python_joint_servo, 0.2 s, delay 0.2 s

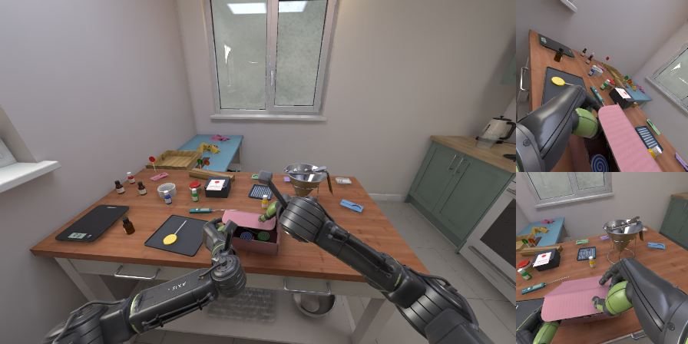R joints 61 18 -55 115 21 -96 110, 529 12 157, 35 57 -74, 86 -52 0, 14, tips 15 26 124, 15 68 125, 6 43 74, -10 40 66, -22 39 59. L joints 43 28 -65 112 -28 -98 156, 565 146 89, 93 -21 -29, -23 -97 -3, 0, tips 15 -42 122, 16 -55 125, 7 -45 63, -10 -43 56, -22 -42 51. Torso joints 319. Base. Camera 113 7 520, 88 6 -47, 7 -100 0
right.servo_j([1.056, 0.313, -0.959, 2.000, 0.366, -1.676, 1.918])
right.gripper.move(0.014)
right.move_thumb(0.015, 0.026, 0.124)
right.move_index(0.015, 0.068, 0.125)
right.move_middle(0.006, 0.043, 0.074)
right.move_ring(-0.010, 0.040, 0.066)
right.move_little(-0.022, 0.039, 0.059)
left.servo_j([0.744, 0.491, -1.128, 1.963, -0.484, -1.708, 2.727])
left.gripper.move(0.000)
left.move_thumb(0.015, -0.042, 0.122)
left.move_index(0.016, -0.055, 0.125)
left.move_middle(0.007, -0.045, 0.063)
left.move_ring(-0.010, -0.043, 0.056)
left.move_little(-0.022, -0.042, 0.051)
torso.move(0.319)
base.move(0.000, 0.000, 0.000)

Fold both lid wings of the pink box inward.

right.servo_j([1.057, 0.314, -0.959, 2.001, 0.366, -1.676, 1.919])
right.move_thumb(0.015, 0.027, 0.124)
left.servo_j([0.681, 0.573, -1.070, 2.038, -0.453, -1.555, 2.688])
left.gripper.move(0.001)
left.move_thumb(0.015, -0.034, 0.123)
left.move_index(0.016, -0.063, 0.125)
left.move_middle(0.007, -0.045, 0.064)
left.move_little(-0.022, -0.042, 0.050)
